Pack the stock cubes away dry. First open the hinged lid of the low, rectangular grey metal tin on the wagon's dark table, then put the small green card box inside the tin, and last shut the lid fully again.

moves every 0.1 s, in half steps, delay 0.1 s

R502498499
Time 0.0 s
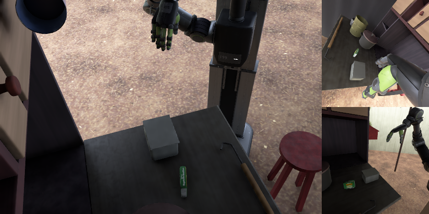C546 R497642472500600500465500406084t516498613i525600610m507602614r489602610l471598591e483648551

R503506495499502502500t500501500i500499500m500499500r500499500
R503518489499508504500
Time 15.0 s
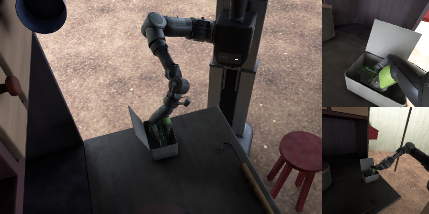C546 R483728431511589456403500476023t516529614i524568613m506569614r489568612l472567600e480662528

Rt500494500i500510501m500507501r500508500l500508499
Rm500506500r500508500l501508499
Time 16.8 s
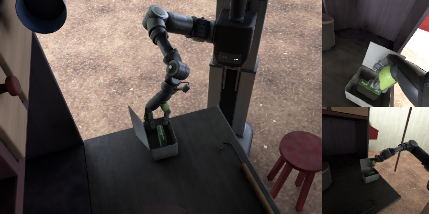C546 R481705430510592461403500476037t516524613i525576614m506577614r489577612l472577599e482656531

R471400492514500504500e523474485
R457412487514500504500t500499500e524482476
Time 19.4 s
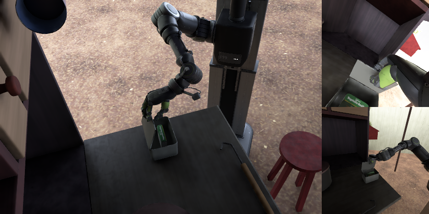C546 R478698430470591472408465484016t517538610i525569614m506571613r489570611l472571599e493648521

R552542523494504523500t500499501i500499500m500500501e523504471
R551550519497504518500t500495501i500502500r500502500l500501500e523512464
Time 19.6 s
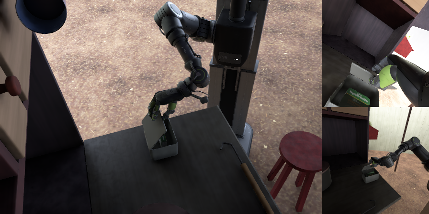C546 R483701432460587470412455487023t516532613i525570614m506572614r489570612l472571599e496647519

R546552514497504511500e523516462
R539554512498502509500t500495501i500504501m500501500r500503500l500502500e521518465
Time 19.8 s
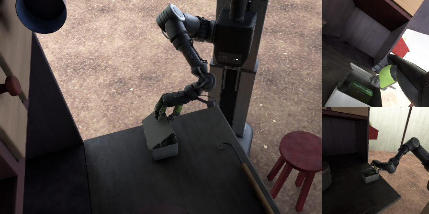C546 R488707434455584470414450489023t516532613i525569614m506572615r489571612l472572599e498648516

R529546506t500496500i500505500m500502499r500503500l500503500
R520540505t500498500i500503500m500501500r500501500l500502500
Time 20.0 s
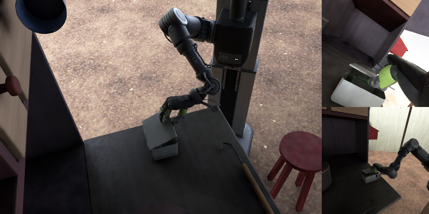C546 R491712435453583469415448490027t516529613i525571614m506572615r489572612l472573599e500650512

R509532504t500497500i500504500m500503500r500503500l500503499
R505526503t500497500i500503500m500503500r500503500l500503499
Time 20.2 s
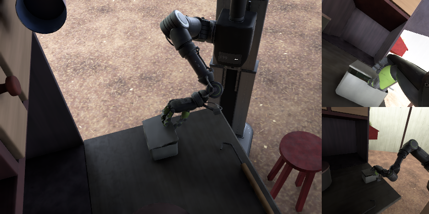C546 R493716435453583469415448490030t516527613i525573614m506573614r489573612l472575599e502651510

R502518501m500503500
R502512501
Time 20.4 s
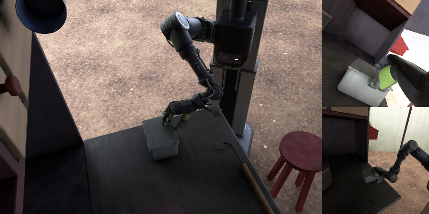C546 R493719435453583469415448490034t516525613i525575614m507575614r489576612l472575599e502652508

hold
hold
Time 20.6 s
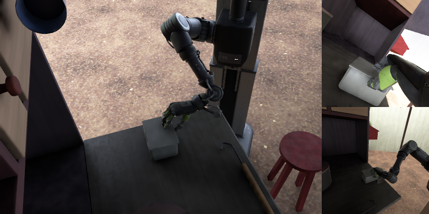C546 R493720435453583470415448490036t516524613i525576614m507576614r489576612l472575599e502653508

hold
R507494502t500498500i500502500m500502500r500502500l500504499
